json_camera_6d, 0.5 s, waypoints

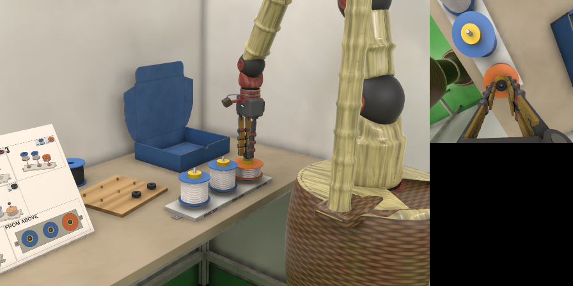R 106 25 1528, -2 95 30, -44 -27 86, 26. Base. Camera 596, 1 -95 -30
{"arm": {"position": [0.106, 0.025, 1.528], "rotation": [-0.899, 0.113, -0.423, -0.437, -0.275, 0.856], "gripper": 0.026}, "base": [0.000, 0.000, 0.000]}

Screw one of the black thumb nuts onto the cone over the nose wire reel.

{"arm": {"position": [0.106, 0.025, 1.529], "rotation": [-0.788, -0.194, 0.585, 0.616, -0.227, 0.755], "gripper": 0.037}, "base": [0.000, 0.000, 0.000]}
